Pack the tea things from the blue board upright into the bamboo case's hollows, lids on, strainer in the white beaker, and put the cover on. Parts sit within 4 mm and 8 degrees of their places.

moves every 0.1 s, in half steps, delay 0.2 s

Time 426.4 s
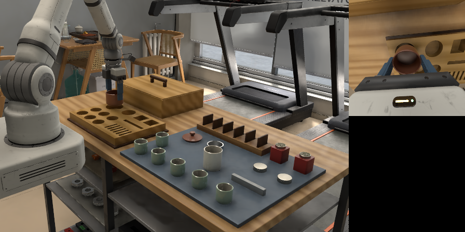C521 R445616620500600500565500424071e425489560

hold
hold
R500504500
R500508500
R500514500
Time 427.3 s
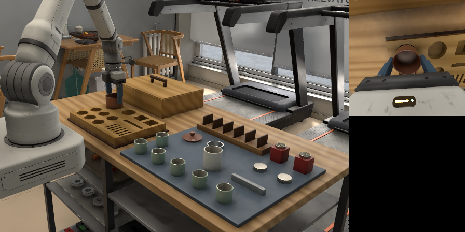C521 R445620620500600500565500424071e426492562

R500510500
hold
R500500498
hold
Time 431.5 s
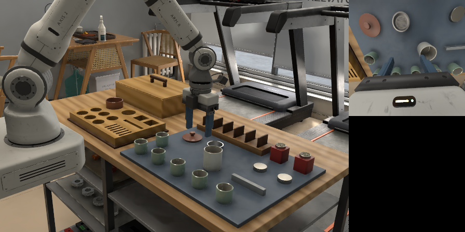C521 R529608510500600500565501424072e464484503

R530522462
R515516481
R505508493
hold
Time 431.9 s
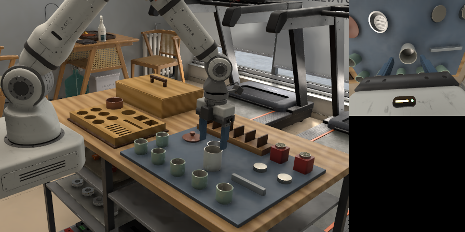C521 R537612500500600500565500424072e470489499

hold
R500510502500498500500
R500524502500498500492
R500536502
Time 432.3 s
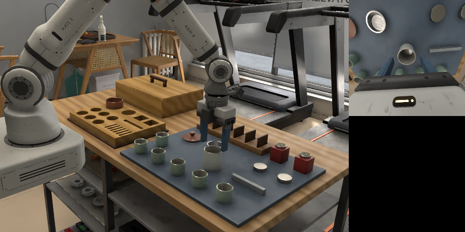C521 R537613500500600500566500425072e471489499

R500540500
R500532500
R500518500
R498506500
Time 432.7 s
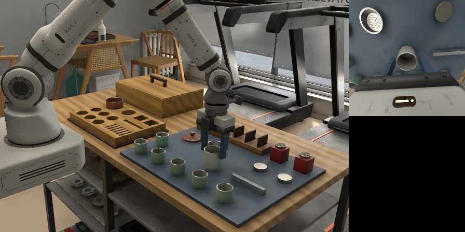C521 R537621500500600500566500425064e475493499

R498502500
hold
hold
R500500500500500500486
hold
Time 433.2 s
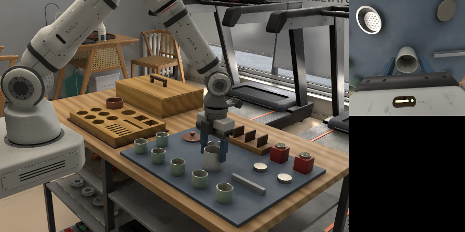C521 R537622500500600500566500425064e476494499

hold
hold
hold
hold
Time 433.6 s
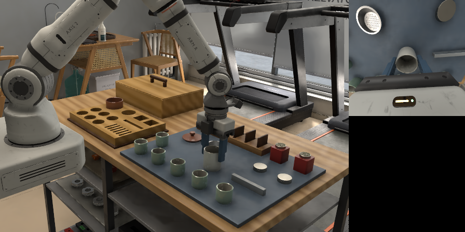C521 R537622500500600500566500425056e476494500

R500498500500500500493
R500498500500500500504
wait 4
R498482500
R495464505
R483450521
R471446542
R454454563
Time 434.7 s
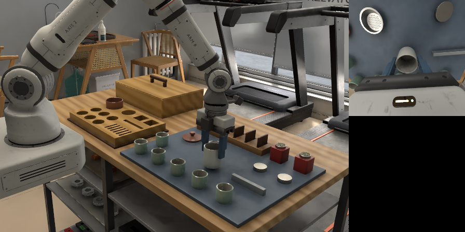C521 R536617501500600500566500425056e471490500

R443468577
R438480584
R436488587
R436494587
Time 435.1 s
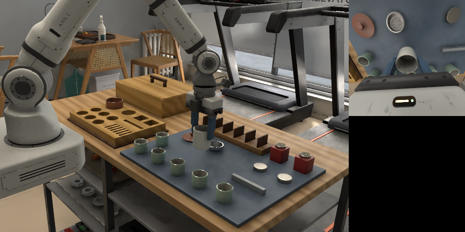C521 R526608516500600500566500425056e461482508

R436496587
R436498587
R436500587
R437500588
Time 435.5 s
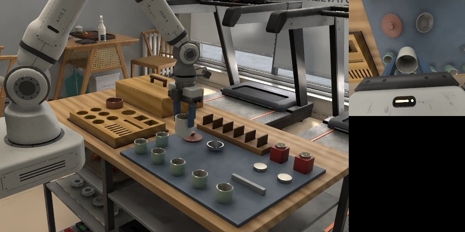C521 R512607535500600500566500425056e453479516

R437500588
R439498588
R438498586
R436498587
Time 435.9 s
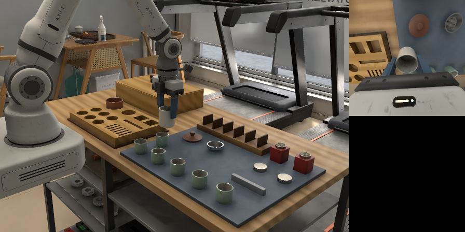C521 R498607554500600500566500425056e446478524

R436500587
R437500588
R437502588
R437502588
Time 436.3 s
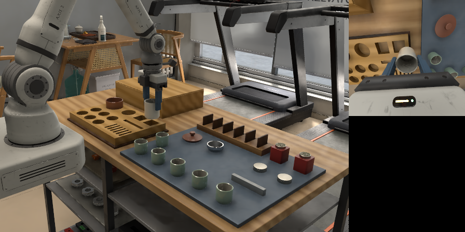C521 R484607573500600500566500425056e440478533

R439506588
R440512586
R443516579
R458524558
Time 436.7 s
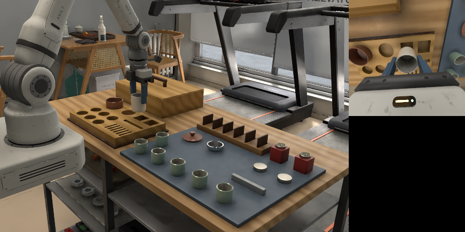C521 R471608592500600500566500425056e435481543

R474528537
R489520518
R497508507
hold
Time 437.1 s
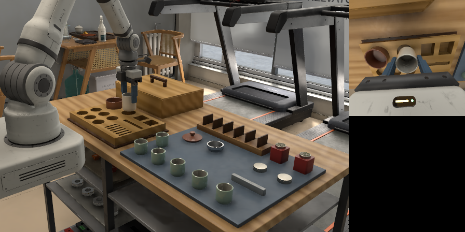C521 R462614603500600500566500425056e434485550

hold
R500504500
R500510500
R500516500
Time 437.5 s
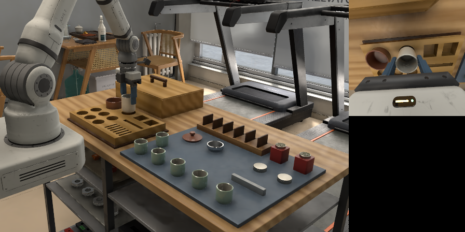C521 R462614603500600500566500425056e434485550

R500522500
R498526500
R500526500
R500518500
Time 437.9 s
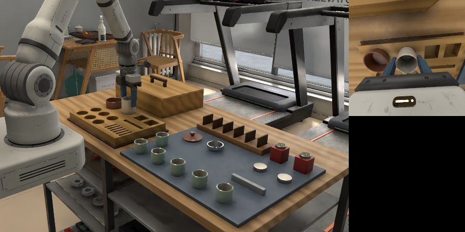C521 R462618603500600500566500425056e435487553

R500510500
R500504500
hold
hold
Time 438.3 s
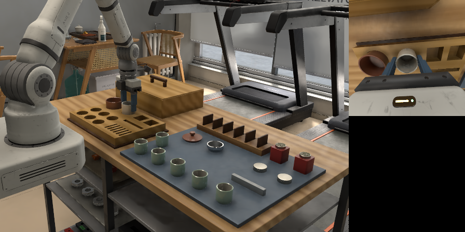C521 R462622604500600500566500425056e436489555

R500500500500500500510
R500500500500502500507
hold
R500500500500500500500
hold
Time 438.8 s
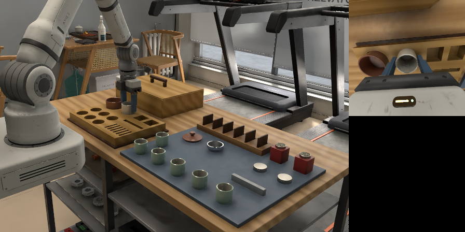C521 R462622604500600500565500424063e436489555

hold
R500482498
R500462498
R500450500
R506452497
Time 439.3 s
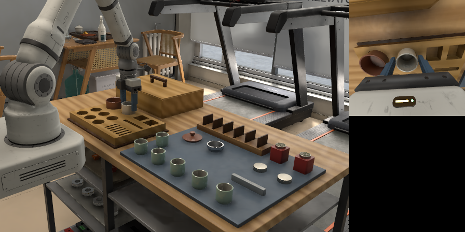C521 R462617603500600500565500424063e435487552

R525464483
R549476467500500500497
R570488451
R585492442
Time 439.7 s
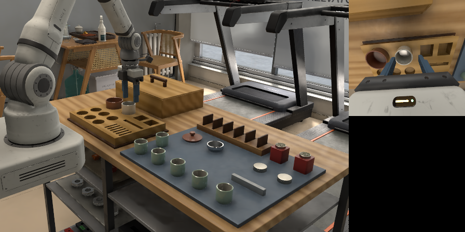C521 R468610600500600500565501424063e435483546

R591494439
R593496439
R593500439
R592500437
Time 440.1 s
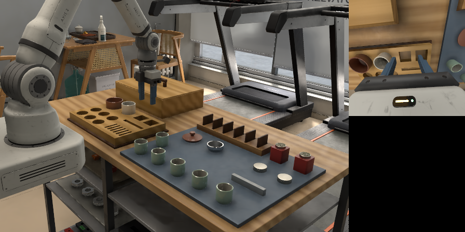C521 R489609585499600501565501424060e444483540

R590500437
R590500437
R592500437
R592500437
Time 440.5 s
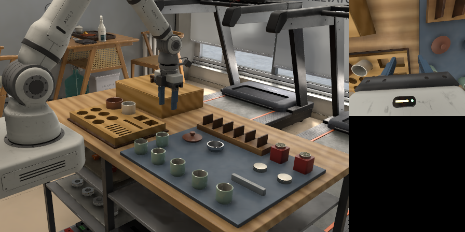C521 R507609573499600501565501424060e454485534

R593500439
R591500439
R590500437
R592500437
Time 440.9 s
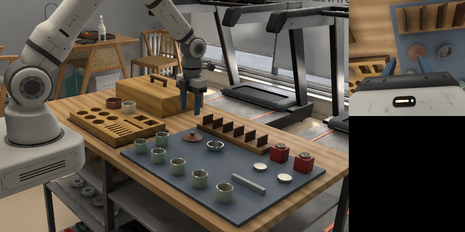C521 R529609558499600500565501424060e464490528

R592500437
R593500439
R593500439
R590500437
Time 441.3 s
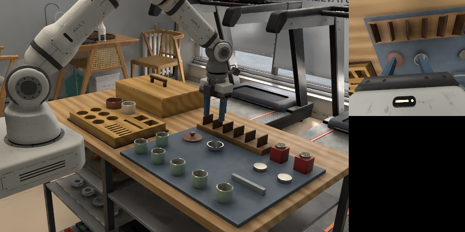C521 R547609546499600500565501424060e475497522

R590500437
R593500439
R593502439
R592506437
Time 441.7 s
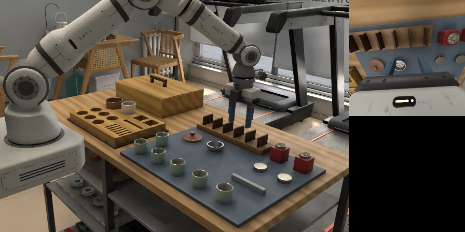C521 R569609531499600500565501424060e486508515

R588510438
R584514444
R566518458
R543522470
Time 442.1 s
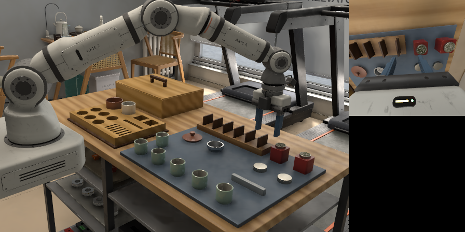C521 R588611518499600500565501424060e498527509

R522516486
hold
hold
R500500500
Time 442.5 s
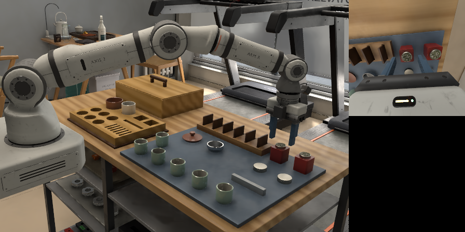C521 R592614515500600500565500424060e501536507

hold
R500500500
R500500500
R500510500
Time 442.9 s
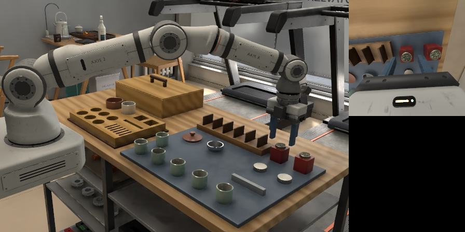C521 R592614515500600500565500424060e501536507

R500522500500498500492
R498534500
R500540500
R500532500
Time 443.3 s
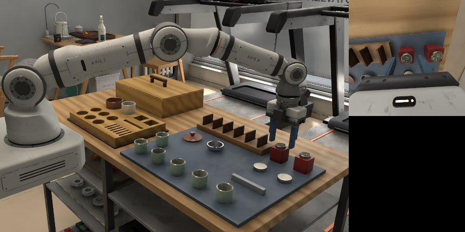C521 R592619515500600500566500425055e502538507

R500520500
hold
R500502500
hold
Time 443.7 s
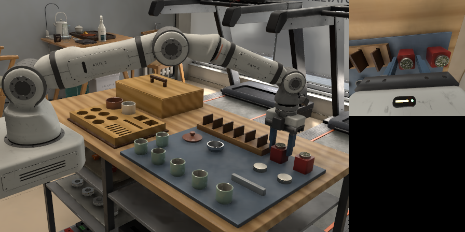C521 R592624515500600500566500425052e503541507

hold
R500498500502500500486
hold
hold
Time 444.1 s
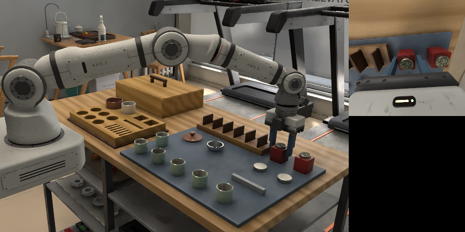C521 R592624515500600501566500425052e503541507

hold
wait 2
R498500500500500500493
R498500500500500500504
hold
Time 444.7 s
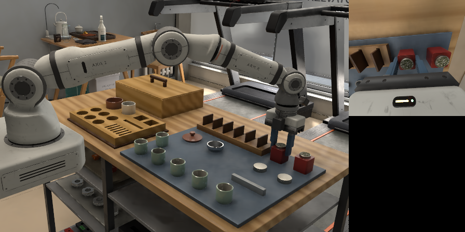C521 R592624515500600501566501425043e503540507

hold
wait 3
R500482500
R500464500
R498442500
